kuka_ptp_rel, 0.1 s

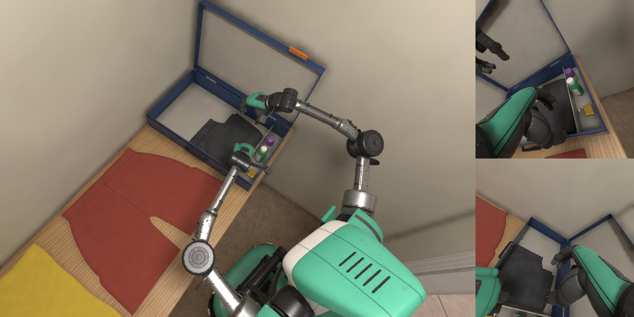R joints 126 59 -98 91 86 -74 32, 589 -290 337, 1 0 -100, 100 2 1, 53, tips 15 13 125, 23 81 125, 6 81 126, -10 40 66, -21 40 59. L joints 101 4 -88 76 86 -56 10, 502 -196 197, 1 -1 -100, -44 90 -1, 49, tips 15 -15 124, 24 -78 125, 6 -79 126, -10 -40 66, -22 -39 60. Torso joints 234. Base. Camera 274 291 1265, 21 -40 -89, -71 -69 14

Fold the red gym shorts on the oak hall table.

L: PTP_REL {A1 1.61, A2 2.12, A3 -0.40, A4 1.83, A5 -0.92, A6 -0.57, A7 3.79}
L: GRIP(48.5)
